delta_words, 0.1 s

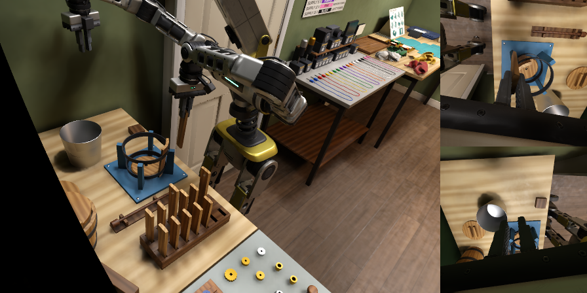R -413 472 1061, 0 100 0, 58 0 81, 16. L -38 561 854, -6 100 -4, -82 -7 -56, 9. Base. Camera 864, 9 62 78, 99 -14 0

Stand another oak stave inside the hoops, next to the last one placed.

L left 32 up 15 away 36 tipnear 1 cw 2 tipleft 1 close 9 B500500500
